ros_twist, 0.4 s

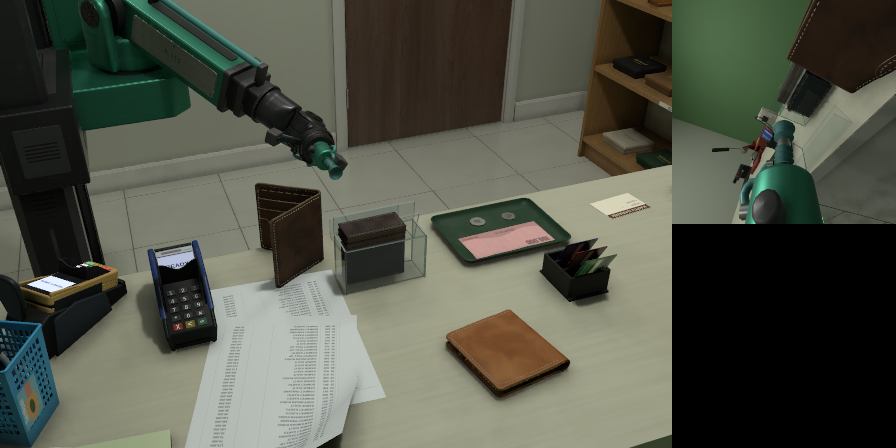R 330 -573 101, 0 -100 3, -64 -2 -77, 40. Camera -2 -1644 696, 25 81 -53, 95 -31 -3

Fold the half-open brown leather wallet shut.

twist: {linear: {x: -0.069, y: -0.008, z: -0.017}, angular: {x: -0.11, y: -0.54, z: -0.46}}
gripper: {position: 0.040}
